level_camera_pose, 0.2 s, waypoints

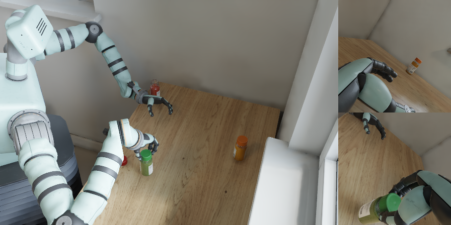R -80 880 757, -1 100 -1, 72 2 69, 31, tips 12 16 104, 18 58 105, 3 60 105. L -34 936 1027, 27 13 -95, -96 0 -27, 62, tips 13 -2 104, 18 -76 105, 3 -77 105. Camera 997, 0 67 74, 100 0 0
R480720439499600499572502569031t500500500i500500500m500500500 L492734507527513405404500473062t500500500i500500500m500500500

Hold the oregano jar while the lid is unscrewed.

R483720449499600500583501556017t502526492i499483495m500491497
